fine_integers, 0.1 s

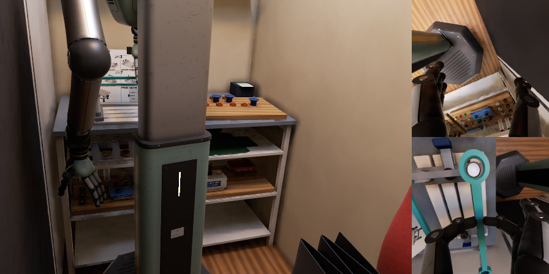R 413 -79 1000, -6 2 -100, -98 20 6, 8, tips 0 -15 129, 23 78 145, 0 11 130, -23 84 143. L 75 251 671, 0 2 -100, 66 75 1, 126, tips 0 76 145, 23 -74 147, 0 -74 147, -23 -74 147. Base. Camera -1014 407 1301, 81 -47 -35, -48 -87 6
41334,-7927,99957,19672,-23980,-797,804,0,-1454,12908,2303,7845,14464,0,1120,13000,-2303,8407,14308,7469,25126,67091,-11113,-29266,-310,12610,0,7572,14487,2303,-7405,14655,0,-7405,14655,-2303,-7405,14655,0,0,0

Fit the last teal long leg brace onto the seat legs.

41461,-7926,99405,19699,-24006,-1035,0,0,178,11774,2303,7939,14430,0,-1210,11267,-2303,8923,14021,7467,25146,67085,-11113,-29266,-309,12610,0,7576,14485,2303,-7410,14652,0,-7410,14652,-2303,-7410,14652,-4,0,4
